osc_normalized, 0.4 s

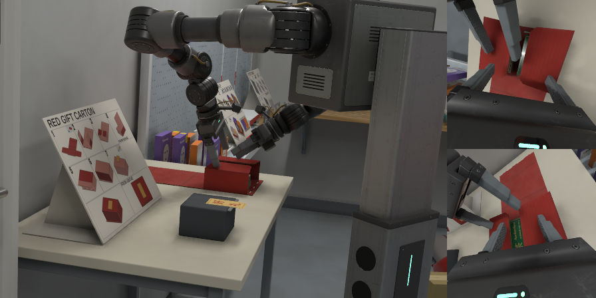R 442 57 95, 48 63 -61, 58 -75 -32, 66. L 442 125 98, -5 -38 -92, -59 76 -28, 106. Base. Camera -1063 1398 506, 75 -64 -20, -64 -77 7

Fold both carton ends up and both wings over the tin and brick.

[0.061, -0.083, -0.032, 0.007, -0.002, 0.000, 0.65, -0.038, 0.048, 0.065, -0.242, -0.181, -0.013, -0.94, 0.000, 0.000, 0.000]
